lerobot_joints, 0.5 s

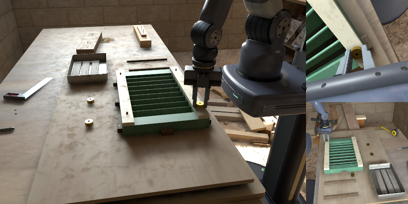R joints -23 31 126 0 23 128, 303 104 95, 0 0 -100, -97 26 0, 23. Torso joints 519. Base. Camera 564 835 520, -13 -87 -48, -99 15 0
{"j1.pos": -23.1, "j2.pos": 31.4, "j3.pos": 126.1, "j4.pos": -0.1, "j5.pos": 22.7, "j6.pos": 128.2, "grip.pos": 21, "t1.pos": 518.9, "forward.pos": 0.0, "left.pos": 0.0, "turn_left.pos": 0.0}

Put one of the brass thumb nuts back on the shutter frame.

{"j1.pos": -23.1, "j2.pos": 31.5, "j3.pos": 126.1, "j4.pos": 0.1, "j5.pos": 22.6, "j6.pos": 169.1, "grip.pos": 0, "t1.pos": 518.9, "forward.pos": 0.1, "left.pos": 0.1, "turn_left.pos": 0.0}
